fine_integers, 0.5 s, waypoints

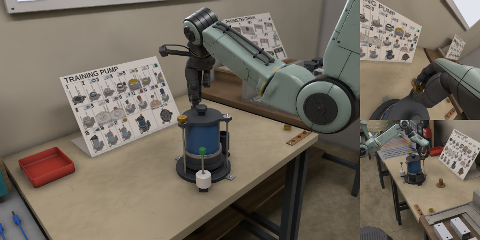R 607 14 206, 1 1 -100, 82 -58 1, 18, tips 19 36 148, 31 73 150, 8 73 150, -13 52 68. Base. Camera -97 508 516, 78 -48 -40, -54 -84 -6
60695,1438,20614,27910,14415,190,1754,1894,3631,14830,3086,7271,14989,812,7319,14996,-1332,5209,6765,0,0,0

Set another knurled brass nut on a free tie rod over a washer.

60683,1419,20405,31111,4015,13,305,1993,4319,14632,3084,6960,14887,812,6908,14789,-1331,5217,6767,2,-1,2
